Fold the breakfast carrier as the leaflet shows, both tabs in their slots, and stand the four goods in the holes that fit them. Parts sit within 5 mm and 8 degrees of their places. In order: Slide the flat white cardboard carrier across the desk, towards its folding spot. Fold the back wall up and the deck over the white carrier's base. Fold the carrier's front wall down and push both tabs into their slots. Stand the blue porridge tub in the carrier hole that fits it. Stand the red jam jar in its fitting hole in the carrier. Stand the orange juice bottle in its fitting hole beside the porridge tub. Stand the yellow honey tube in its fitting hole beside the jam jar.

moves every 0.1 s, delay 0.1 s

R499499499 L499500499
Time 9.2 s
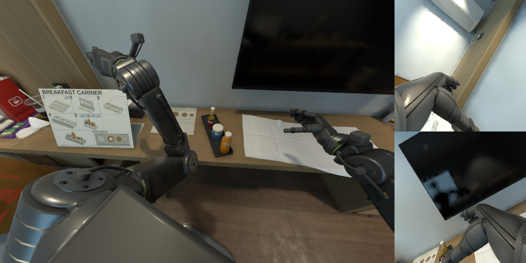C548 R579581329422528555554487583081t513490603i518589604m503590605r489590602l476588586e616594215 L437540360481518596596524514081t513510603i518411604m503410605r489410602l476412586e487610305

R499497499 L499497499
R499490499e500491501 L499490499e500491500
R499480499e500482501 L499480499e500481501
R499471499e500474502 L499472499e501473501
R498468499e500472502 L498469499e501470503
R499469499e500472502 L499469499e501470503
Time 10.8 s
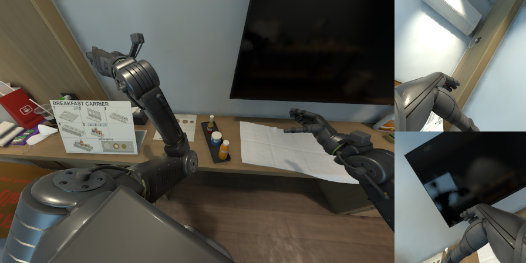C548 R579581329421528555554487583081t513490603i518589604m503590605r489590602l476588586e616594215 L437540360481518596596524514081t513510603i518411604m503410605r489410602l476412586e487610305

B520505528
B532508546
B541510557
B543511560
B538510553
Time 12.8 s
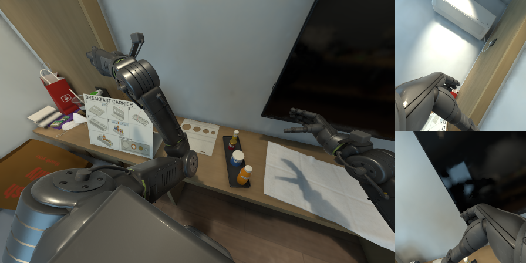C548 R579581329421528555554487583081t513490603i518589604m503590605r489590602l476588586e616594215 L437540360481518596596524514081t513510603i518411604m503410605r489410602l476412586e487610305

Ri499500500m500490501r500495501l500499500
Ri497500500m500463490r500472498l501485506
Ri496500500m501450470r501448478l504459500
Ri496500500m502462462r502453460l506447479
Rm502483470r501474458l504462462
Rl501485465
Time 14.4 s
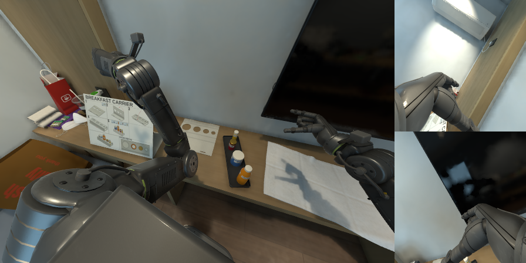C548 R579581329421528555554487583060t513489603i513588604m505536563r491534556l482532551e616594215 L437540360481518596596524514061t513510603i513412604m505462570r491467565l482467569e487610305

Lm500501496l501500497
R498499499500500501500 Lm500500497r501500498l501500498
R496498499500500504500 Lr500500497
R491496500499499511500e498502503
R486492501498497522500e497504505
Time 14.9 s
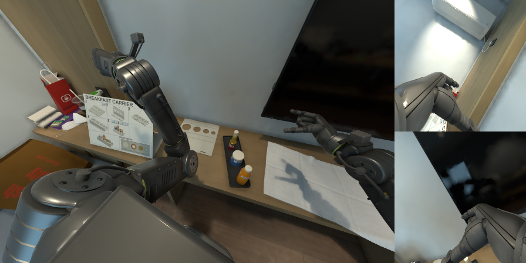C548 R578580329421527555554488583060t513489603i513588604m505536563r491534556l482532551e616595215 L437540360481518596596524514060t513511603i513412604m505463563r492467557l482468551e487610305

R480488502497496533500e496506508
R476485502496494545500e494509509
R475482503493493555500e492511511
R476480503490491565500e489513512
R479479505487489574500e487515514
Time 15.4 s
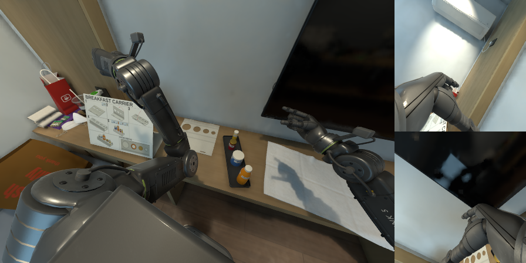C548 R570574330414487550547519586060t513489603i513588604m505536563r491534556l482532551e614597218 L437540360481518596596524514060t513511603i513412604m505463562r492467556l482468551e487610305

R484482506484487583500e485516515
R490487509481484591500e483517516
R495496512478482597500
R498507515475480601500e479519518
R498521518474479605500e477520517
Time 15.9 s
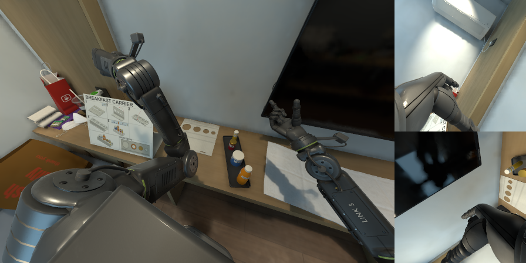C548 R567565333470419550474557578060t513489603i513588604m505536563r491534556l482532551e608604224 L437540360481518596596524514060t513511603i513412604m505463562r492467556l482468551e487610305

R494535519473479607500e475520517
R488548519473480609500e474518517
R479557516473482609500e474517516
R469564512474486607500e473516515
R460566506474491603500e473515515
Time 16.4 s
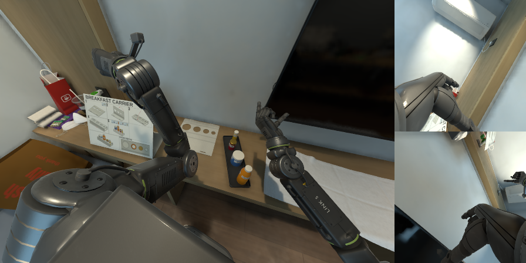C548 R567582342553476581416475548060t513489603i513588604m505536563r491534556l482532551e598613231 L437540360481518596596524514060t513511603i513412604m505463562r492467556l482468551e487610305

R452565500473496598500e473513514
R447562494473501592500e474512513
R445556488472506584500e475510512
R446550484473510575500e477508511
R448543481473512565500e479507510
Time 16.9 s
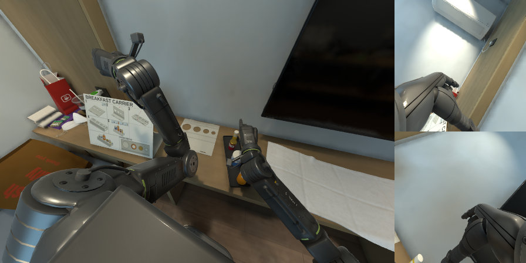C548 R546613343510567573501426567060t513489603i513588604m505536563r491534556l482532551e586619236 L437540360481518596596524514060t513511603i513412604m505463562r492467556l482468551e488610305

R452536479475513556500e481506509
R458529479477512546500e483505507
R465523480479511537500e486503506
R473517483483510527500e489502505
R480512487487507519500e492501505
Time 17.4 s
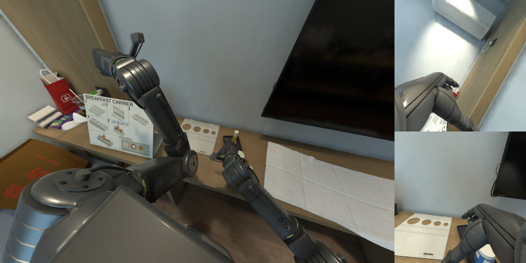C548 R524629334459577549557479579060t513489603i513588604m505536563r491534556l482532551e578622239 L437540360481518596596524514060t513511603i513412604m505463562r492467556l482468551e488610305

R488507491492505511500e495500503
hold
hold
R500499499
hold
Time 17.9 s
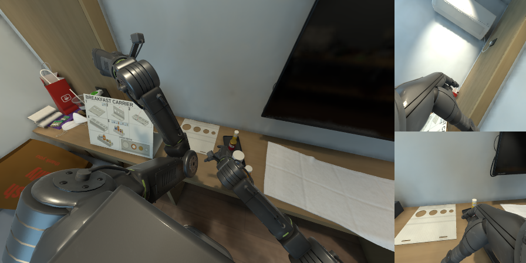C548 R519632330449574543565500576060t513489603i513588604m505536563r491534556l482532551e576622240 L437541360481518596596524514060t513511603i513412604m505463562r492467556l482468551e488610305

hold
hold
hold
R500499498
hold
R500499498
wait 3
L504495500501502501500
L514488504504505504500e490503503
L530478509508511508500e478506506
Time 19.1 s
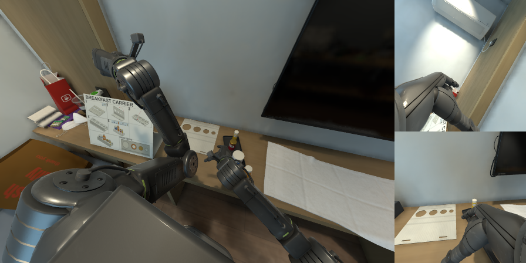C548 R519632330449574543565500576060t513489603i513588604m505536563r491534556l482532551e576622240 L438540360482518597596524514060t513511603i513412604m505463562r492467556l482468551e488610305

L550472514511517513500e463510509
R500499499 L572473518511525518500e452511510
L595485520508532523500e439510510
L614510519502538527500e428508508
L625547516493541530500e419503505
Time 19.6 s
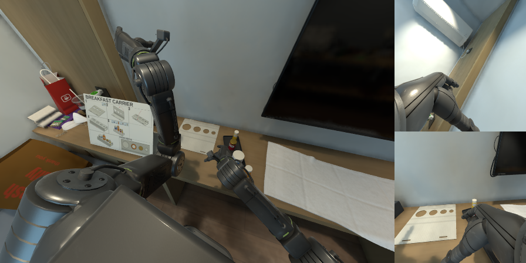C548 R519632330449574543565500576060t513489603i513588604m505536563r491534556l482532551e576622240 L461530367505504600591542494060t513511603i513412604m505463562r492467556l482468551e473613309

L630599511477544539500e419499501
L623655500461544553500e425494497
L597697484450542564500e435491496
L557700481448537563500e449485501
L517675488450530554500e463480508
